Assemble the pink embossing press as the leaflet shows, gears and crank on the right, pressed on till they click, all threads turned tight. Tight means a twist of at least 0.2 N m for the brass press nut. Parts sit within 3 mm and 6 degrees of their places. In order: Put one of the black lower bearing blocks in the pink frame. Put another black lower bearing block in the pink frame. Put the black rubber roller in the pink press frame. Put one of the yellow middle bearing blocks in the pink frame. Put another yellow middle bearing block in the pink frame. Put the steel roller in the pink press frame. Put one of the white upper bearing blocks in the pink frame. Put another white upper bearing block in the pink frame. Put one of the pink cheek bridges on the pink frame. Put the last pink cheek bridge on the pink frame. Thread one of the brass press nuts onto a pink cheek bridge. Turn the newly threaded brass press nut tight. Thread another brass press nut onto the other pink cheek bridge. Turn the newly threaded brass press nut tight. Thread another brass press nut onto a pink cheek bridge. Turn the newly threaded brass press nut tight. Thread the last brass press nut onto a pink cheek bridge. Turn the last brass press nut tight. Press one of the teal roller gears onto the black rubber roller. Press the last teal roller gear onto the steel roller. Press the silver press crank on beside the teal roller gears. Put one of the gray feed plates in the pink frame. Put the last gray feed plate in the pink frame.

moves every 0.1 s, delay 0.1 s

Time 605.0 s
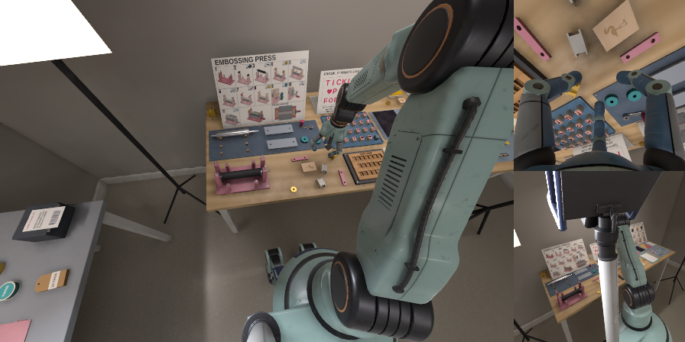C562 R575652365499600500440499580058t500463646i532518646m468519647e564527308

R526510508500496499500
R513505504501498499500
hold
hold
hold
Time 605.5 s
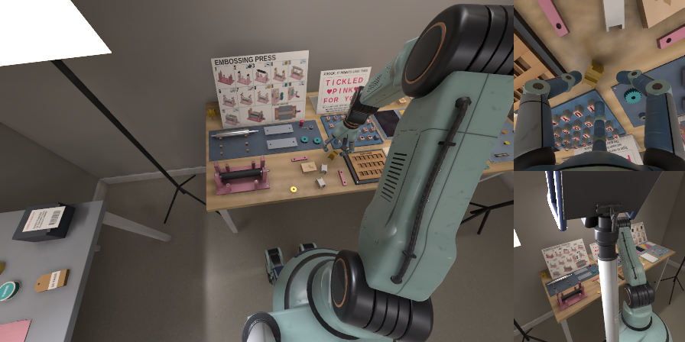C562 R585656368500600500435499576058t500463646i532518646m468519647e567530310

hold
hold
Ri495497502m505497502
hold
Ri495497502m505497502
Ri493496500m508495500
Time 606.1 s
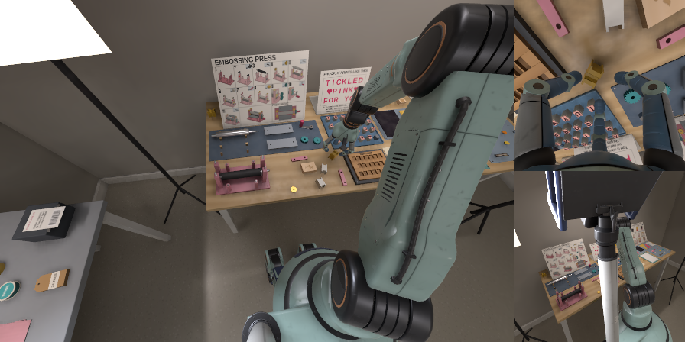C562 R585656368500600501435500576052t500463646i528516648m472516649e567530310

Ri492495499m508495499
Ri491495499m509495499
Ri491495499m509495498
Ri492496499m508496499
Ri495497499m505497499
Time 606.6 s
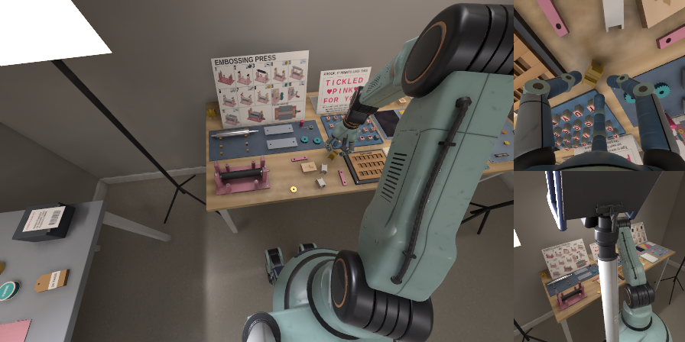C562 R585656368500600501436500576034t500463646i516509647m484509647e567530310

hold
hold
R500506500
R499512500499499500500
R499514501
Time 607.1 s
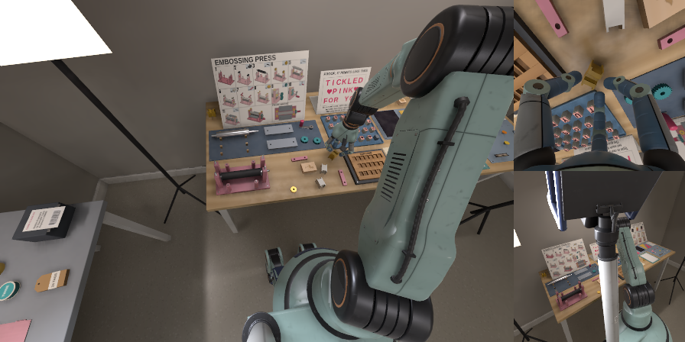C562 R585657368500600501435500576030t500463646i514508647m486508647e567531311

R500512500
R500508499
R500505499
R500503500
hold
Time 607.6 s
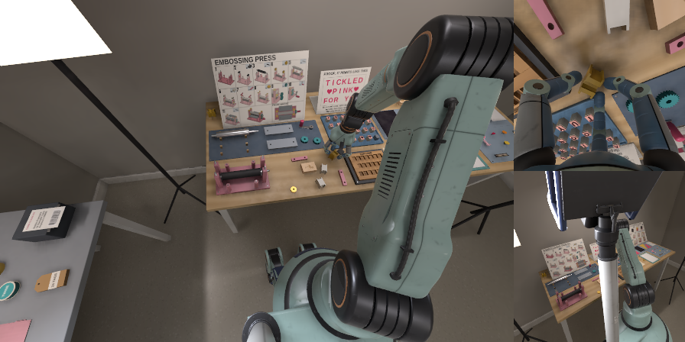C562 R585662368500600500435500576030t500463646i514508647m486508647e568534314

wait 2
Rt500506502i496498500m504498500
hold
Rt500507501i497498500
Rt500510500
Rt500511499
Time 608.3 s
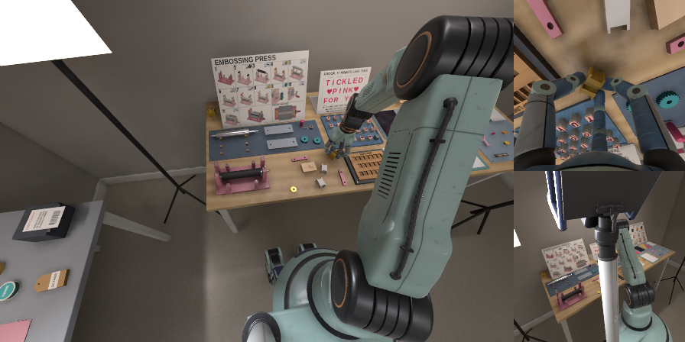C562 R585662368500600500435500576021t500469648i511506647m490507647e568534314

Rt500511498i499499499m500499499
Rt500514496i499497498m500497498
Rt500516495i498494498m500494498
Rt500517493i498491497m501491497
Rt500518492i498489496m502489497
